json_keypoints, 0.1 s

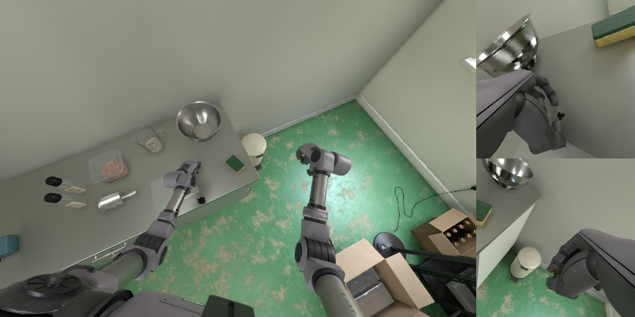R 581 -206 347, 0 0 -100, 83 56 0, 7, tips 15 35 124, 21 56 125, 5 57 125, -12 42 59, -27 39 54. L 440 317 164, 0 -5 -100, -100 3 0, 12, tips 15 -28 109, 23 -66 109, 5 -43 74, -11 -40 66, -27 -38 59. Base. Camera 214 13 1134, 35 9 -93, 24 -97 0
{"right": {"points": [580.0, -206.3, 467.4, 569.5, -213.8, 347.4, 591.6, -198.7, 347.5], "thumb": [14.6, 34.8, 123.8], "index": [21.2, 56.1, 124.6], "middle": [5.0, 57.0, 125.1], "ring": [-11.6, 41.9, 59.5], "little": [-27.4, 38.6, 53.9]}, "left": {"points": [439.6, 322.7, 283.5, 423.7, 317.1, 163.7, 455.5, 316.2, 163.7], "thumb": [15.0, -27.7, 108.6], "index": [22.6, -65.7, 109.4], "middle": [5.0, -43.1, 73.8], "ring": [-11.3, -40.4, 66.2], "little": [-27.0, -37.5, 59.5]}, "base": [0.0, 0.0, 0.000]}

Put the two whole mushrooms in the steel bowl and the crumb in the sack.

{"right": {"points": [580.0, -206.3, 467.4, 572.3, -211.9, 347.4, 588.8, -200.6, 347.5], "thumb": [14.2, 39.1, 122.5], "index": [21.2, 55.2, 124.3], "middle": [5.0, 53.3, 123.5], "ring": [-11.6, 41.9, 59.0], "little": [-27.6, 38.6, 54.0]}, "left": {"points": [442.5, 323.1, 283.5, 426.0, 320.4, 163.7, 456.7, 313.9, 163.7], "thumb": [14.9, -26.9, 109.1], "index": [22.3, -65.1, 109.4], "middle": [5.0, -42.9, 74.1], "ring": [-11.5, -40.4, 66.3], "little": [-27.3, -37.5, 59.6]}}
